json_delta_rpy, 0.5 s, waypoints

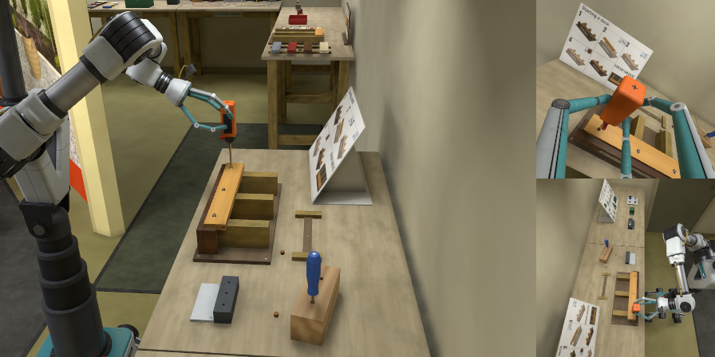R 503 233 270, 85 -1 -53, 0 -100 2, 40, tips 0 -36 199, 18 12 198, -17 11 198. Base. Camera 699 -1232 815, -5 89 -45, 100 4 -2

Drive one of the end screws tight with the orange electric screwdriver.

{"arm": {"position": {"x": 0.3, "y": -1.1, "z": -5.1}, "rotation": {"roll": -0.5, "pitch": 0.4, "yaw": 0.1}, "grip": 0.14, "thumb": {"thumb_x": 0.0, "thumb_y": 42.8, "thumb_z": -13.9}, "index": {"index_x": -14.0, "index_y": -30.0, "index_z": -10.0}, "middle": {"middle_x": 11.0, "middle_y": -28.0, "middle_z": -9.0}}}
